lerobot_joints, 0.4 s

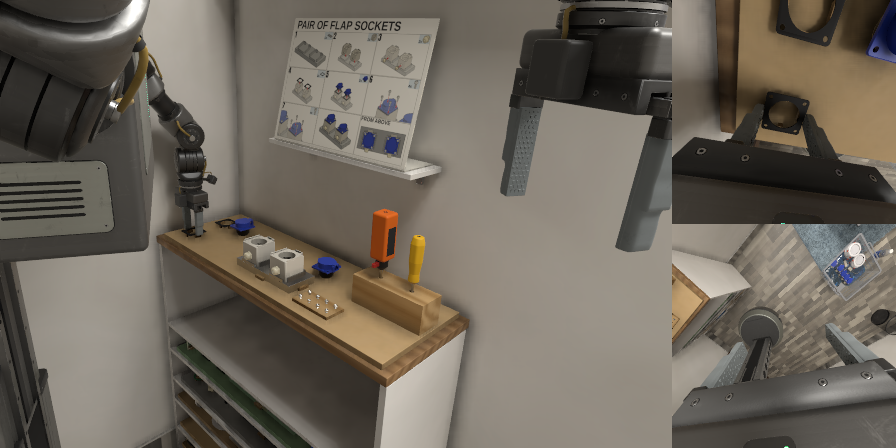R joints -28 136 36 114 -71 35 145, 441 -396 467, 0 0 -100, 0 -100 0, 110. L joints -40 86 -12 78 -38 7 107, 206 721 38, 0 0 -100, 45 -89 0, 55. Torso joints 917. Base. Camera 163 -661 570, 32 88 -35, 95 -32 5
{"right_j1.pos": -27.5, "right_j2.pos": 135.7, "right_j3.pos": 36.2, "right_j4.pos": 114.1, "right_j5.pos": -71.1, "right_j6.pos": 35.2, "right_j7.pos": 145.3, "right_grip.pos": 100, "left_j1.pos": -40.2, "left_j2.pos": 86.5, "left_j3.pos": -11.7, "left_j4.pos": 78.0, "left_j5.pos": -38.2, "left_j6.pos": 6.9, "left_j7.pos": 107.2, "left_grip.pos": 50, "t1.pos": 917.2, "forward.pos": 0.0, "left.pos": 0.0, "turn_left.pos": 0.0}

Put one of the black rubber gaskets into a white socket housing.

{"right_j1.pos": -27.5, "right_j2.pos": 135.7, "right_j3.pos": 36.2, "right_j4.pos": 114.1, "right_j5.pos": -71.1, "right_j6.pos": 35.2, "right_j7.pos": 145.3, "right_grip.pos": 100, "left_j1.pos": -43.0, "left_j2.pos": 88.2, "left_j3.pos": -11.5, "left_j4.pos": 79.0, "left_j5.pos": -35.8, "left_j6.pos": 7.8, "left_j7.pos": 109.3, "left_grip.pos": 48, "t1.pos": 917.3, "forward.pos": 0.0, "left.pos": 0.1, "turn_left.pos": 0.0}
